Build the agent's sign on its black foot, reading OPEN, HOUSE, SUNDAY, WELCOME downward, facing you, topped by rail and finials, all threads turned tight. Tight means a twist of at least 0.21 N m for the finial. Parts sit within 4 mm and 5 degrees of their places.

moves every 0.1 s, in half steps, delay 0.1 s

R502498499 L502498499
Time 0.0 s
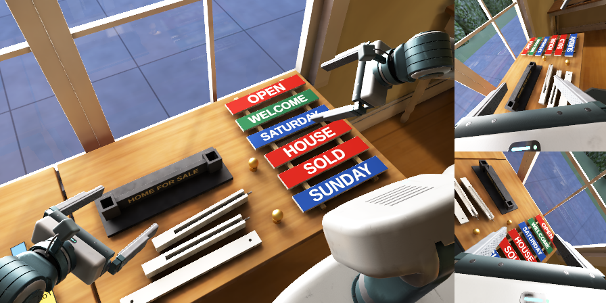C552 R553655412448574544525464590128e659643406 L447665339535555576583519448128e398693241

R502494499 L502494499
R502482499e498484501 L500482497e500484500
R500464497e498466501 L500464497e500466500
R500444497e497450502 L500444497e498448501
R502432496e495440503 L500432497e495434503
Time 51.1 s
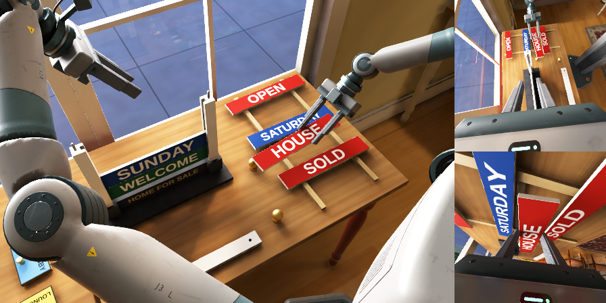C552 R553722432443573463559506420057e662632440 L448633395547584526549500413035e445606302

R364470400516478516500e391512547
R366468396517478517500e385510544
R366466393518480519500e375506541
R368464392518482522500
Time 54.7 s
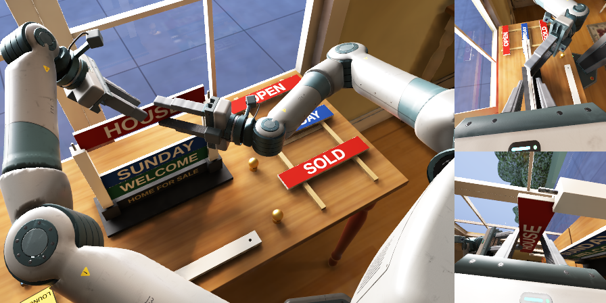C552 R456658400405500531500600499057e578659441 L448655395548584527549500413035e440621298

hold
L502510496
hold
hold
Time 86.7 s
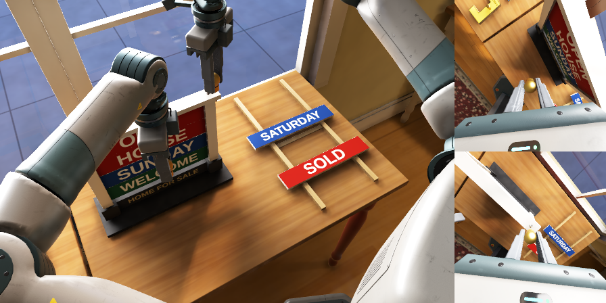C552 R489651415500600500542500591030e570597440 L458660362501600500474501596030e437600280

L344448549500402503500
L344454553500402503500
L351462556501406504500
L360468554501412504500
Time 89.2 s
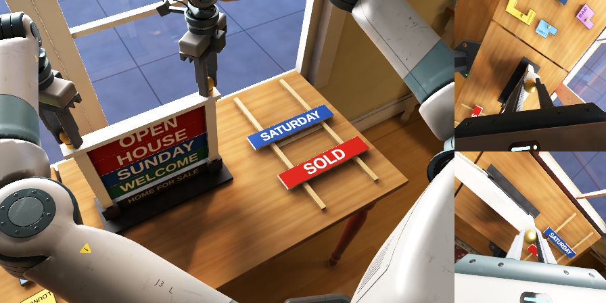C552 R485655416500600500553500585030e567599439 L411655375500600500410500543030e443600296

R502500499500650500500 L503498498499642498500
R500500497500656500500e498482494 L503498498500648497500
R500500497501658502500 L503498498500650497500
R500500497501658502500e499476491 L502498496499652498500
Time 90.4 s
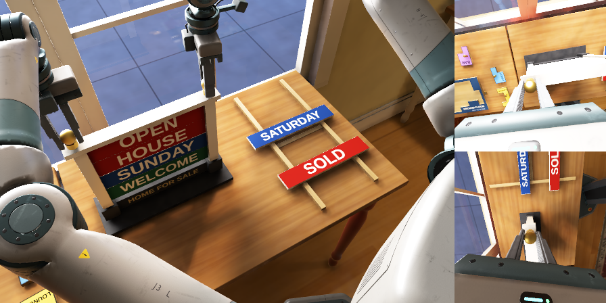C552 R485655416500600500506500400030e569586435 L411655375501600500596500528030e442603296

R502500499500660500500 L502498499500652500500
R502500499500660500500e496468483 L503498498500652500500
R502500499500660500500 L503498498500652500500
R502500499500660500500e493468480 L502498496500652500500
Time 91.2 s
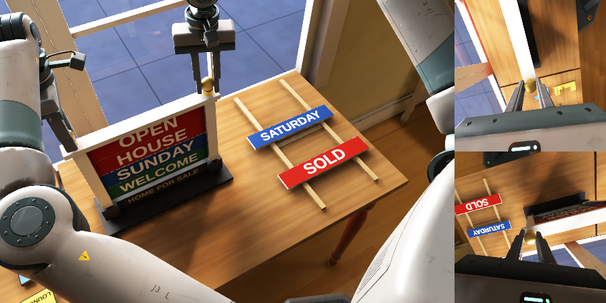C552 R485655416500600500401500510030e569575430 L411656375500600500519500402030e442604297

L503498498500644500500
L503498498500606500500
L502498499499562498500
hold
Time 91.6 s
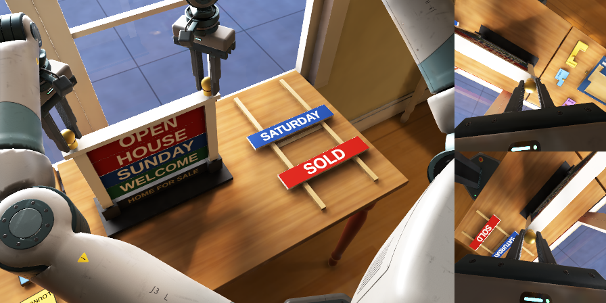C552 R485655416500600500412500547030e569573429 L411656375500600500451500413030e442605297

hold
R503498498500500500500
hold
hold
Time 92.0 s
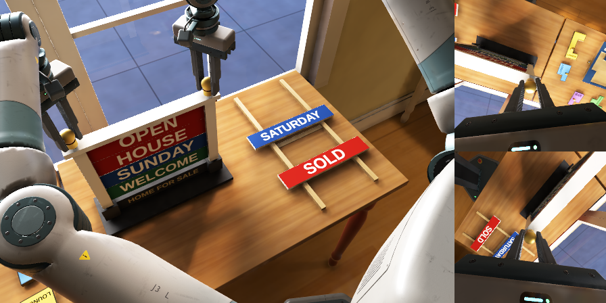C552 R485655416500600500412500547030e569573429 L411656375501600500445500417030e442605297

R502500499500500500520 L502500496501500502520
hold
hold
L503498498
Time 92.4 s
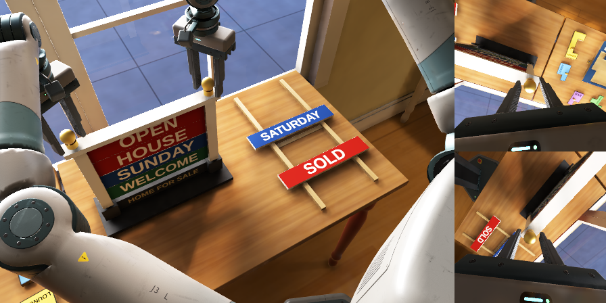C552 R485656416500600500412500547050e569573429 L411656375500600500445500417050e442605297

R503496498500492500500 L503498498500494500500
R503498498500452500500 L503498498500454500500
R502498499500408500500e492528513 L503498498500406500500
R500498497500372500500 L503498498500370500500
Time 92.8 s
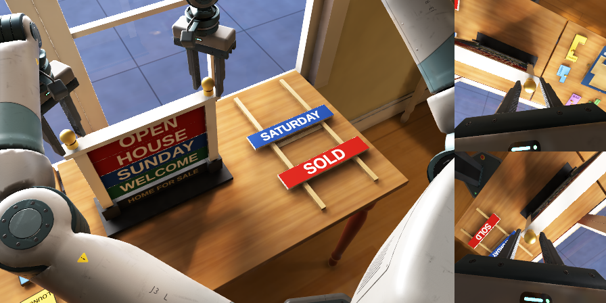C552 R485656416500600500402500520050e569575430 L411656375500600500471500404050e442605297

R502498499500356500500 L502498499500352500500
R502498499500350500500e493540517 L502498499500346500500
R502498499500348500500 L503498498500344500500e506492508
R502498499500346500500 L503498498500342500500
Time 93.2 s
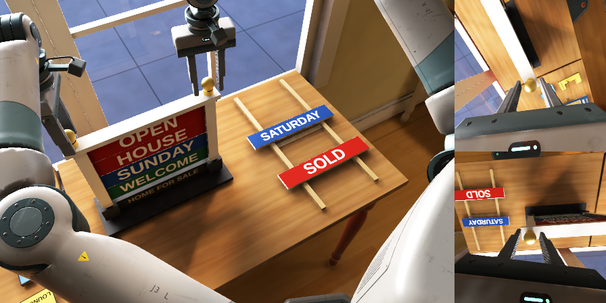C552 R485656416500600500412500452050e569580433 L411656375500600500542500409050e442604297

R503498498500346500500 L502498496500342500500
R503498498500346500500e492538513 L502498496500342500500
R502500499500346500500 L502498499500342500500
R502498499500346500500e490534510 L503498498500342500500
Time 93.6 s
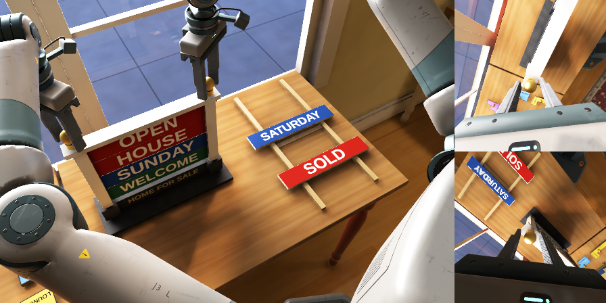C552 R485655416500600500478500402050e569586435 L411656375500600500596499472050e442603297

R502500499500346500500 L503498498500342500500
R502498499500346500500e490528507 L503498498498342501500
R500500497500346500500 L502498496498344501500
R500498497501346502500 L503498498500344503500
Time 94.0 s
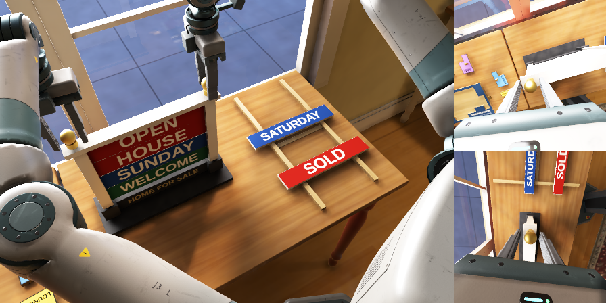C552 R485655416500600500558499418050e568590437 L411656375501600499584500555050e442602297

R502498496501346502500e492528506 L502498496501342502500
R503498498500344500500 L500498497501342502500
R503498498500344500500e491526504 L502498496500342500500
R502498499500346500500 L503498498500342500500
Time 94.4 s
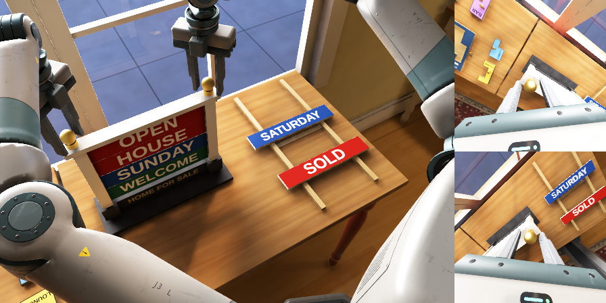C552 R485656416500600500599500489050e568595438 L411656375500600500513500599050e442601296

R502498499500354500500e490522502 L502498499500350500500
R502498499500392500500 L502498499500390500500
R502498499500438500460 L502496499500436500460
R500498497500474500460 L503496498500474500460
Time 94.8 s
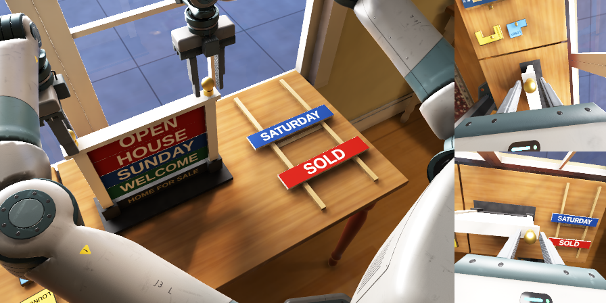C552 R485656416500600500586500552049e567597439 L411656375500600500449500586035e443600296

R500498497500492500460 L503498498500492500465
R500498497500498500490
R502498496501508502490 L502498496500508500500
R503498498501548502490 L502498496500548500500
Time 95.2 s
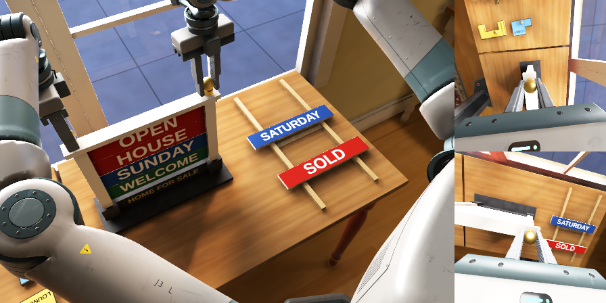C552 R485656416500600500585500553031e567597439 L411656375500600500448500586030e443600296

R503498498501594502500e499488496 L502498496500594500500
R502498499500632500500 L503498498500630500500
R502498499500650500500e497480492 L503498498500648500500
R502498499500656500500 L503498498500654500500
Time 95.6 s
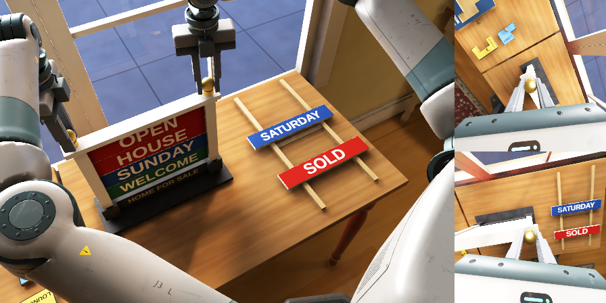C552 R485656416500600500600500498031e568595438 L411656375500600500502500600030e442601296

R500498497501658502500e499476491 L502498496500656500500
R500498497501658502500 L502498496500658500500
R500498497501660502500e498474490 L502498496500658500500
R502498499500660500500 L502498496500658500500
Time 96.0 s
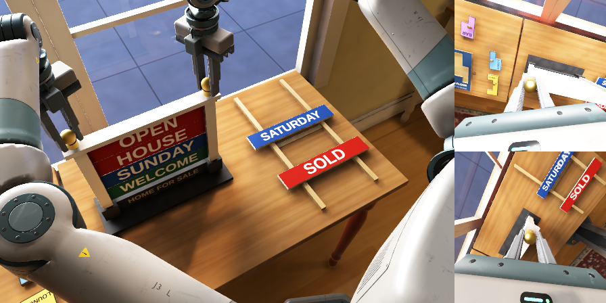C552 R485656416500600500563500423031e568591437 L411656375500600500577500564030e442602296

R502498499500660500500e499472488 L500498497500658500500
R502498499500660500500 L500498497500658500500
R502498499502660499500e497470485 L502498499500658500500
R502498499502660499500 L503498498500658500500
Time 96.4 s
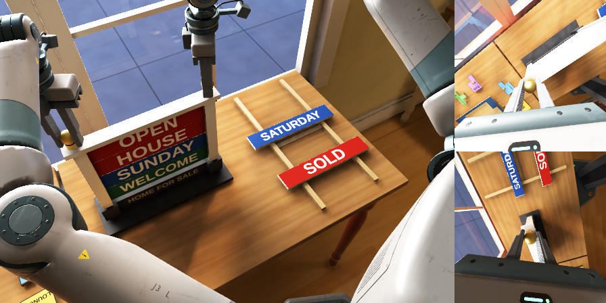C552 R485656416500600500482500402031e569586435 L411656375500600500599500483030e442603296

R502498499502660499500e496468483 L503498498500658500500
R502498499502660499500 L502498496500658500500
R503498498503660500500e493466480 L502498496500658500500
R503498498502658499500 L502498496500658500500
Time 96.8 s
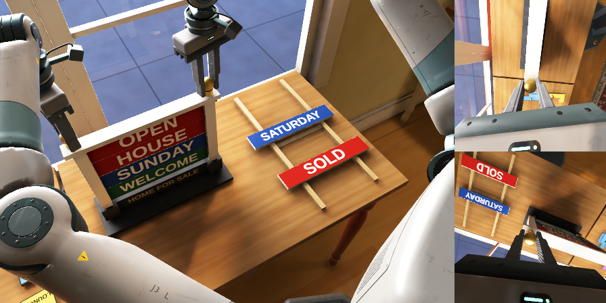C552 R485656416500600500413500451031e569581433 L411656375500600500551500414030e442604296

R503498498502658499500e493464476 L503498498500658500500
R502498499500660500500 L502498499500658500500
R502498499500652500500e490462472 L502498499500650500500
R502498499500612500500 L502498499498610501500
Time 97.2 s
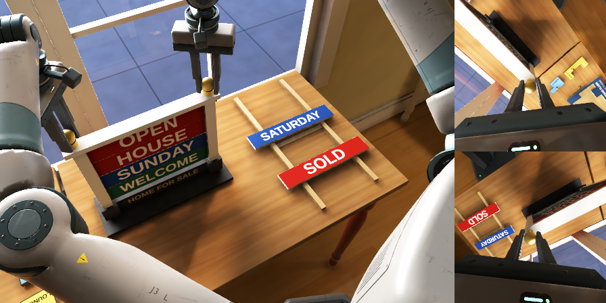C552 R485656416500600500410500543031e569575430 L411656375500600500460500408030e442605296

L503498498498564501500
R502498499500528500500
hold
L502498496500504500500
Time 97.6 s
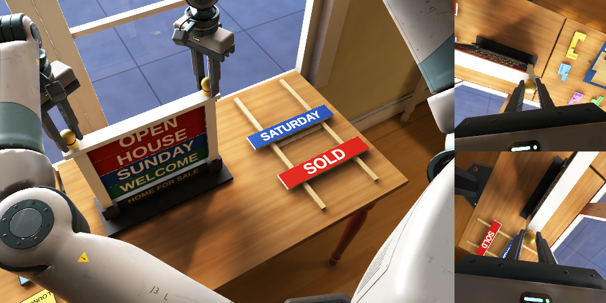C552 R485656416500600500419500559031e569572428 L411656375500600500444500417030e442605297

hold
R503498498
R503498498502500499519 L500498497500500500520
hold
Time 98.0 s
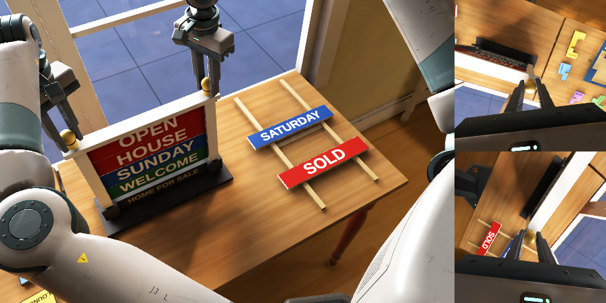C552 R485656416500600500419500559036e569572428 L411656375500600500444500417047e442605296

hold
R502498499500500500500
R502498499500492500500 L503498498500492500500
R502498499500452500500 L503498498498452501500
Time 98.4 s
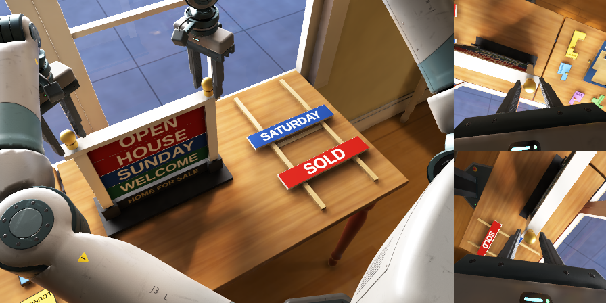C552 R485656416500600500419500558050e569572428 L411656375500600500444500417050e442605297

R502498499500406500500e494532516 L503498498498406501500
R502498499500368500500 L503498498500370500500
R502498499500350500500e495540521 L503498498500352500500
R503500498500344500500 L503498498501346502500
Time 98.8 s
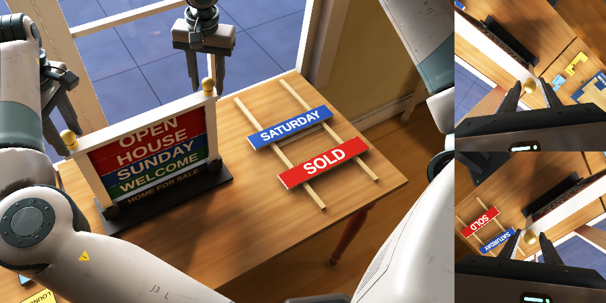C552 R485656416500600500400500503050e569577431 L411656375500600500500500400050e442605297

R503498498500342500500 L503498498500344500500
R503500498499342498500e493542517 L503498498500342500500
R502498499499342498500 L502498499500342500500
R500498497500342500500e489536512 L502498499500342500500
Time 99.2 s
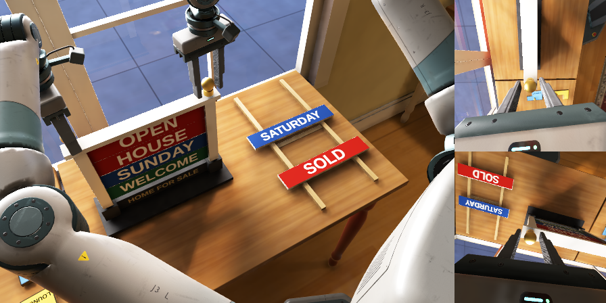C552 R485656416500600500433500426050e569583434 L411656375500600500575500434050e442604297

R500498497500340500500 L502498496500342500500
R502498499500340500500e490534510 L502498496500342500500
R502498499500340500500 L502498496500342500500
R502498499500342500500e490532507 L503498498498342501500e507492510
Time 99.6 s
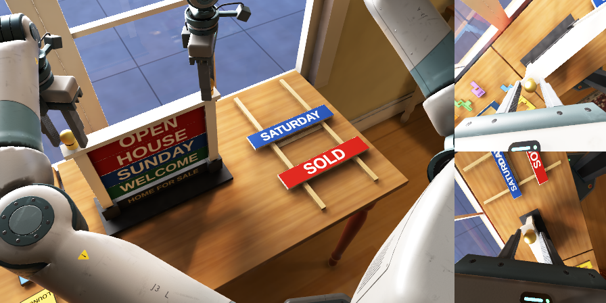C552 R485656416500600500513500401050e568588436 L411656375501600500599499514050e442603296

R502498499500342500500 L502496499498342501500
R503498498500342500500e489528505 L502496499500342503500
R503500498500340500500 L503496498501342502500
R502498496500340500500e491526504 L503498498501342502500
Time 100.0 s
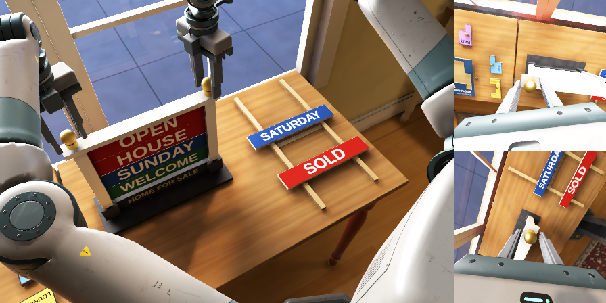C552 R485656416500600500584500446050e568592438 L411656375500600500553500585050e442602296

R500498497500340500500 L502498496500342500500
R502498499500342500500 L502498496500342500500
R502498499500350500500e492524503 L503498498500350500500
R502500499500390500500 L502498499500390500500
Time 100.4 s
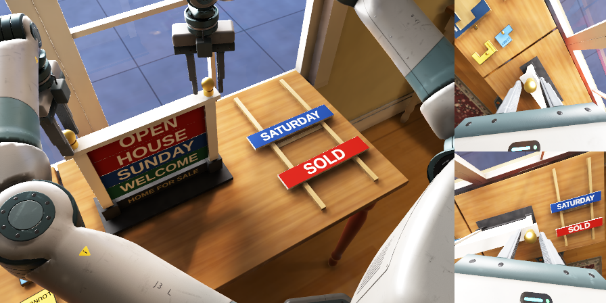C552 R485656416501600500596499528050e567597438 L411656375500600500471500596050e442601296

R502498499501436502460 L502498499500436500460
R502498496500472500460 L503498498500474500460
R502498496500490500460 L503498498500492500460
R500498497500496500490
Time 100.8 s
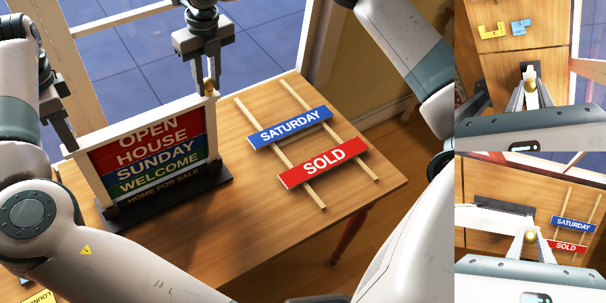C552 R485656416500600500584500554031e567597439 L411656375500600500446500584031e443601296

R502498499500508500490 L502498496500508500500
R502498499500548500490 L502498496500548500500
R502498499500596500500e497488495 L502498496500594500500
R502498499501632502500 L502498496500630500500
